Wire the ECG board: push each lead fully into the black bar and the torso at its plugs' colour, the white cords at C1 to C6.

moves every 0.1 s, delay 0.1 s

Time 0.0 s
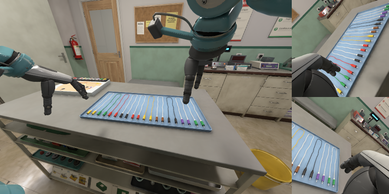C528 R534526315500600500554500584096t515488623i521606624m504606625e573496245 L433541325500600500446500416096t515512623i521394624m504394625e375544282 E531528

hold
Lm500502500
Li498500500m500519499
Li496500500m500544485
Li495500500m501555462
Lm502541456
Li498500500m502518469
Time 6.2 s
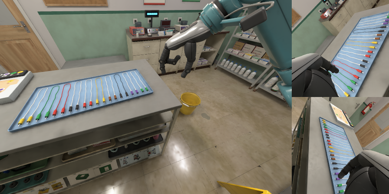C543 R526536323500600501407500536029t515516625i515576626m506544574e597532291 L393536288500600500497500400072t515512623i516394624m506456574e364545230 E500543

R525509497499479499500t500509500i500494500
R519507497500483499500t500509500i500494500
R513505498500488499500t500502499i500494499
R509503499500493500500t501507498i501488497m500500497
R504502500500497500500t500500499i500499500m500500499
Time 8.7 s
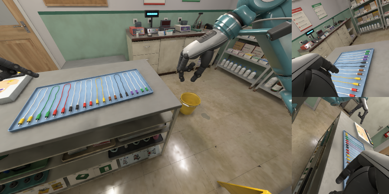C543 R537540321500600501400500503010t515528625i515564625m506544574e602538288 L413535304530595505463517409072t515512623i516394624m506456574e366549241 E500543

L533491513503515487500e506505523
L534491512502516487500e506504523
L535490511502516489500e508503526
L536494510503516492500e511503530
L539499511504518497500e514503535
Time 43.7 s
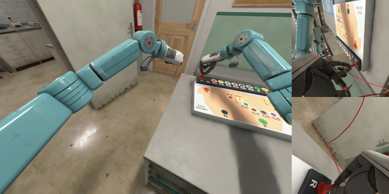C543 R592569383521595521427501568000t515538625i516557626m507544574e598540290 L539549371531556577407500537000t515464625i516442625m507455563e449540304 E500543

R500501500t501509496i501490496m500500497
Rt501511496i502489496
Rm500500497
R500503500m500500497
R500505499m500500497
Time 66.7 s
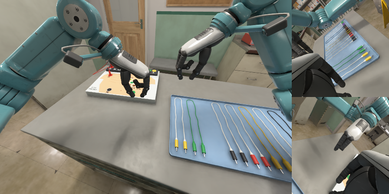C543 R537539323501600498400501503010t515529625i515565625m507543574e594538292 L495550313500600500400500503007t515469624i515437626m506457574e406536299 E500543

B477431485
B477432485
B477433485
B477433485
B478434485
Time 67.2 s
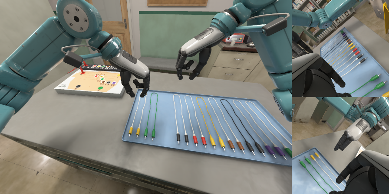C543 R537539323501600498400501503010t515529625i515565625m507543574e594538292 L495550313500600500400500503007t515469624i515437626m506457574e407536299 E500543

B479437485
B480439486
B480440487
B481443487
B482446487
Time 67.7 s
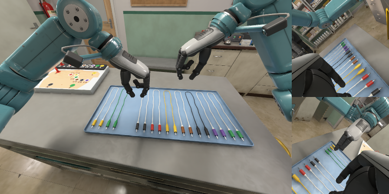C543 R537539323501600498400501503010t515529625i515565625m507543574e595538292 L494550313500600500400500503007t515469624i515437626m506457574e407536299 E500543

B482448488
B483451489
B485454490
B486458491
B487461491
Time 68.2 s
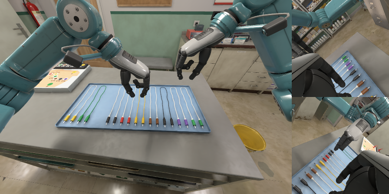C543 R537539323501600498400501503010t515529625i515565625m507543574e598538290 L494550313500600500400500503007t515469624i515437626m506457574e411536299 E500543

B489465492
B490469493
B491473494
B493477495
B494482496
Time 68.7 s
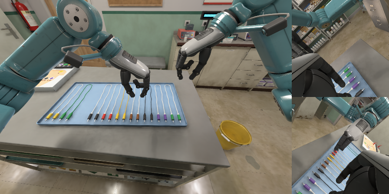C543 R537539323501600498400501503010t515529625i515565625m507543574e599538290 L494550313500600500400500503007t515469624i515437626m506457574e411536299 E500543

B495486497
B497490498
B498494499
hold
hold
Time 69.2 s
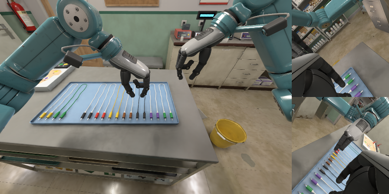C543 R537539323501600498400501503010t515529625i515565625m507543574e598538290 L494550313500600500400500503007t515469624i515437626m506457574e411536299 E500543

hold
hold
hold
hold
L502509503
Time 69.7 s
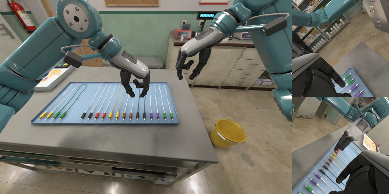C543 R537539323501600498400501503010t515529625i515565625m507543574e599538290 L495550313500600500400500503007t515469624i515437626m506457574e411536299 E500543

L504519506
L507530510
L508537513
L509539514
L508537512
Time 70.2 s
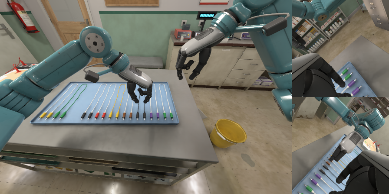C543 R537539323501600498400501503010t515529625i515565625m507543574e599538290 L497561317500600500400500503007t515469624i515437626m506457574e412542299 E500543

L506528509
L504519506
L502509503500499500500
L501503501
hold
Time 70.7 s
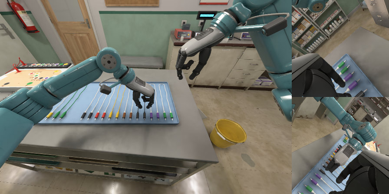C543 R537539323501600498400501503010t515529625i515565625m507543574e599538290 L500575321500600500400500503007t515469624i515437626m506457574e414549299 E500543

hold
L500508498
L500517495501500499500
L500523494
L500523494e494509495
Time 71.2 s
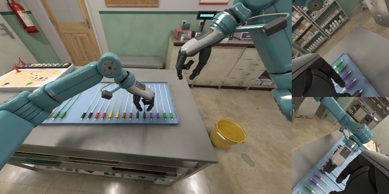C543 R537539323501600498400501503010t515529625i515565625m507543574e599538290 L500579320500600500400500502007t515469624i515437626m506457574e413552298 E500543

L501520496
L500516498
L500511499
L500507500
hold
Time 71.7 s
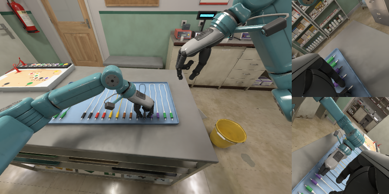C543 R537540323501600498400501503010t515529625i515565625m507543574e599538290 L500588318501600501400501502007t515469624i515437626m506457574e412556296 E500543

hold
Lt500497500i500504500
Lt500495500i501506500
Lt500495500i501507500
Lt500495500i501507500
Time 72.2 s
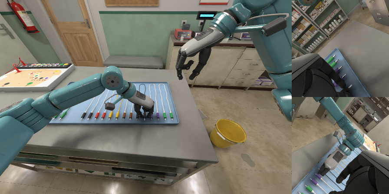C543 R537540323501600498400501503010t515529625i515565625m507543574e599538290 L501588319501600501400501502002t515466625i516441626m506457574e412556296 E500543

Lt500498499i500504498
Lt500494498i501508497m500500499
Lt501490496i502511495m500500497
Lt501488496
Li502511496m500500497
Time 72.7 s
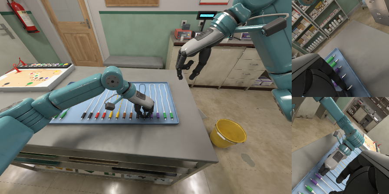C543 R537540323501600498400501503010t515529625i515565625m507543574e599538290 L500588318501600501400501502000t515465624i516443626m506456573e412556296 E500543

Lm500500497
Lm500500497
hold
Lm500500497
hold
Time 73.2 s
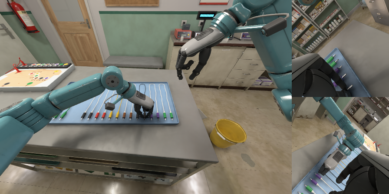C543 R537540323501600498400501503010t515529625i515565625m507543574e599538290 L500588319501600501400501502000t515465624i516443625m506456568e412556296 E500543

L500499500
L500495500t502489497m500500497
L500488500
L500480499
L500472501503500501500m500499498
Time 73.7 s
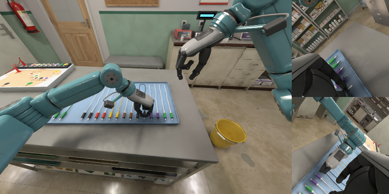C543 R537540323501600498400501503010t515529625i515565625m507543574e599538290 L500585318501600500400501502000t515465624i516443625m507456564e412555296 E500543

L501467505509500501500
R496500502 L502467508516500500500
R489499505 L501471511523500500500
R480497510501500500500 L501474513527500500500
R471496514502500500500 L502475514528500500500
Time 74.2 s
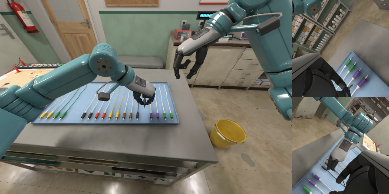C543 R534539325501600498400501503010t515529625i515565625m507543574e597537291 L501569323500596527400500502001t515465624i516443626m507455563e411547298 E500543

R466496516 L502476515528500500500
R465496517502500500500 L501477515528501500500
R465495517 L502479514527501500500
R465496516502500501500 L502481512525500500500e497495499
R467496516502500501500 L501483511521500500500
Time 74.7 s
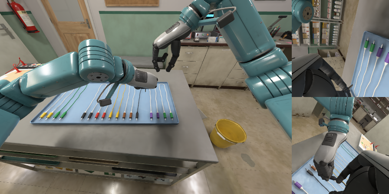C543 R518537333501600500400501503010t515529625i515565625m507543574e582532297 L502557332502574567400500503001t515465624i516443626m507455563e410542298 E500543

R470496515502500500500 L501487509517500500500
R475497512502500500500 L501491507513500500500
R483498508 L501494505509500500500
R491499504 L501496503505500500500
R496499502 L500498501
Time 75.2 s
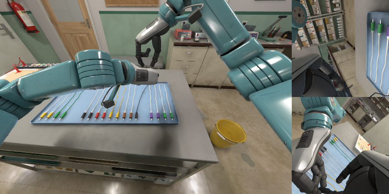C543 R503535341501600503400500503010t515529625i515565625m507543574e568527300 L503549337502551586400500503001t515465624i516443626m507455563e409542298 E500543

L500500500501500500500
hold
hold
hold
hold
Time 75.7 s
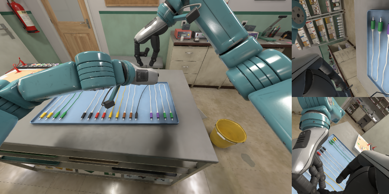C543 R503535341500600503400500503010t515529625i515565625m507543574e567527300 L503549337502550587400500503001t515465624i516443626m507455563e409542298 E500543

hold
hold
hold
hold
hold
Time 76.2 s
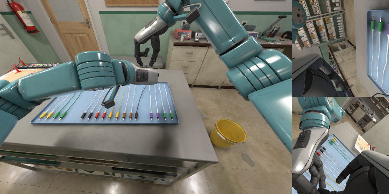C543 R503535341500600503400500503010t515529625i515565625m507543574e567527300 L503549337502550587400500502001t515465624i516443626m507455563e409542298 E500543

hold
hold
hold
hold
hold
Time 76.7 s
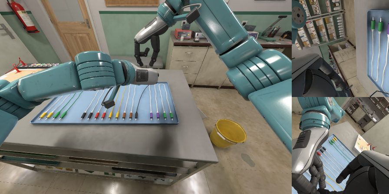C543 R503535341500600503400500503010t515529625i515565625m507543574e567527300 L503549337502550587400500502001t515465624i516443626m507455563e409542298 E500543

hold
hold
hold
R500506501499500501500
R501512501498500501500
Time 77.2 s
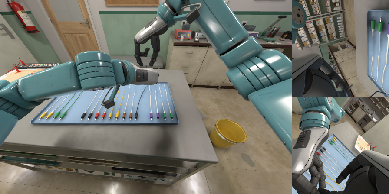C543 R503535341500600503400500503010t515529625i515565625m507543574e567527300 L503549337502550587400500502001t515465624i516443626m507455563e409542298 E500543

R501516502497500502500
R501517502497500502500
R500516501
R500513500
R500508500
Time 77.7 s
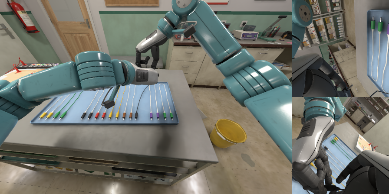C543 R503544342498600499400498503010t515529625i515565625m507543574e569533300 L503549337502550587400500502001t515465624i516443626m507455563e409542298 E500543

R500505500
hold
hold
Rt500503500i500498500
Rt500505500i500495500
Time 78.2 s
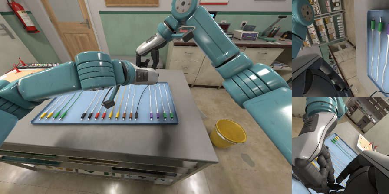C543 R503545342498600499400498503010t515529625i515565625m507543574e569534300 L503549337502550587400500502001t515465624i516443626m507455563e409542298 E500543

Rt500505500
Rt500505500i501495500
Rt500505500i501495500
Rt500505500i501495500
Rt500503499i500497499
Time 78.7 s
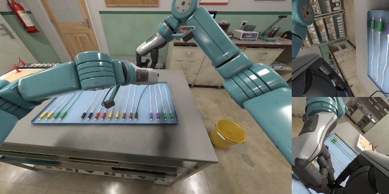C543 R503545342498600499400498503002t515535625i516560626m507543574e569534300 L503549337502550587400500502001t515465624i516443626m507455563e409542298 E500543

Rt500509496i501491496m500500498
Rt501515494i502486494m500500497
Ri503485494m500500497
Rt502515495m500500497
Rm500500497
